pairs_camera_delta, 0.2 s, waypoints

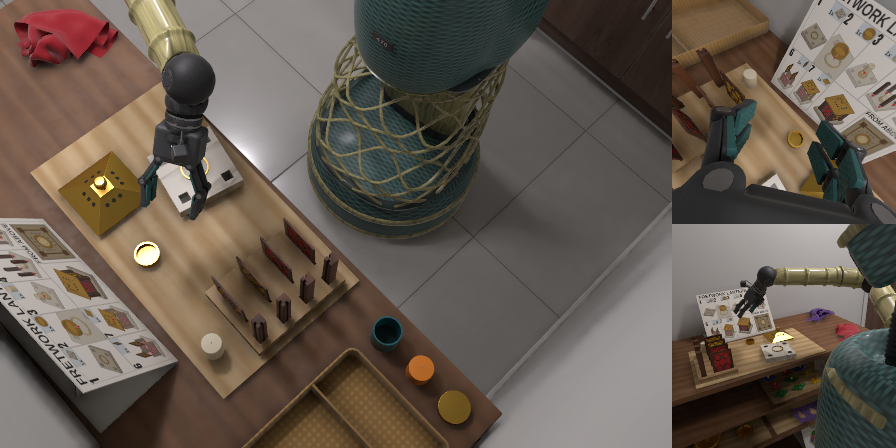R -294 -40 1382, -21 87 44, -97 -25 4, 78. Camera 1506, 6 -38 -92

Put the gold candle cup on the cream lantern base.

position x=-34 y=+20 z=+28 rotation rx=-0.1 ry=+0.0 rz=+0.0
